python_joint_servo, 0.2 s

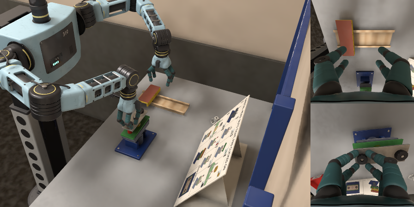R joints 92 26 -99 98 -89 82 167, 452 -51 161, 0 0 -100, 9 100 0, 13, tips 19 -15 131, 19 15 131, -19 15 131, -19 -15 131. L joints 100 67 -109 113 -91 79 44, 435 288 150, 0 0 -100, 100 -1 0, 70, tips 19 43 131, 19 -43 131, -19 -43 131, -19 43 131. Torso joints 777. Base. Camera 942 -877 1035, -32 71 -63, 90 43 1
right.servo_j([1.612, 0.450, -1.725, 1.709, -1.551, 1.429, 2.914])
right.gripper.move(0.013)
right.move_thumb(0.019, -0.015, 0.131)
right.move_index(0.019, 0.015, 0.131)
right.move_middle(-0.019, 0.015, 0.131)
right.move_ring(-0.019, -0.015, 0.131)
left.servo_j([1.738, 1.175, -1.908, 1.972, -1.587, 1.372, 0.775])
left.gripper.move(0.070)
left.move_thumb(0.019, 0.043, 0.131)
left.move_index(0.019, -0.043, 0.131)
left.move_middle(-0.019, -0.043, 0.131)
left.move_ring(-0.019, 0.043, 0.131)
torso.move(0.777)
base.move(0.000, 0.000, 0.000)

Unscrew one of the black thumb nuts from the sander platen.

right.servo_j([1.611, 0.449, -1.725, 1.711, -1.552, 1.430, 2.836])
right.gripper.move(0.003)
right.move_thumb(0.019, -0.010, 0.131)
right.move_index(0.019, 0.010, 0.131)
right.move_middle(-0.019, 0.011, 0.131)
right.move_ring(-0.019, -0.010, 0.131)
left.gripper.move(0.071)
left.move_thumb(0.019, 0.044, 0.131)
left.move_index(0.019, -0.044, 0.131)
left.move_middle(-0.019, -0.044, 0.131)
